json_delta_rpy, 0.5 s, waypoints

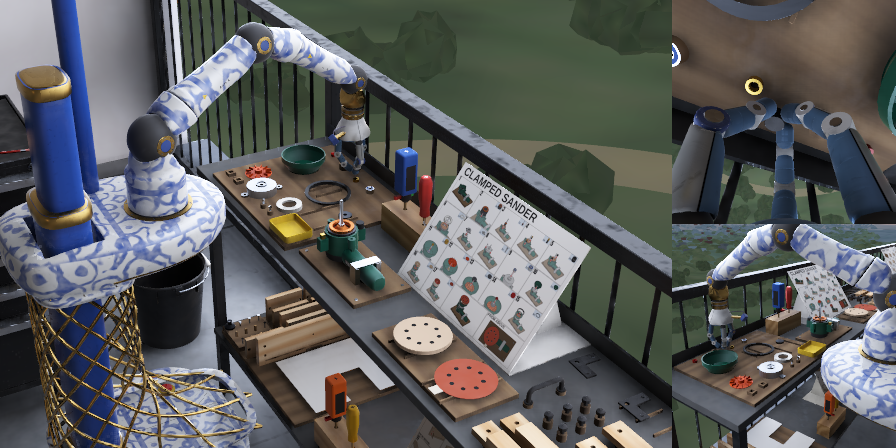R 639 100 37, 0 0 -100, 6 100 0, 11, tips 0 -17 146, 5 3 145, -15 10 146. Base. Camera -596 -2048 1298, 42 76 -50, 88 -48 0

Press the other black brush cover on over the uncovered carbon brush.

{"arm": {"position": {"x": -79.5, "y": -63.8, "z": 35.9}, "rotation": {"roll": 0.1, "pitch": 0.5, "yaw": 7.9}, "grip": 0.00, "thumb": {"thumb_x": 0.0, "thumb_y": 5.8, "thumb_z": -2.5}, "index": {"index_x": -3.7, "index_y": -1.8, "index_z": -1.8}, "middle": {"middle_x": 6.0, "middle_y": -6.0, "middle_z": -3.0}}, "base": {"forward": -0.1, "left": 0.2, "turn_left": 0.0}}
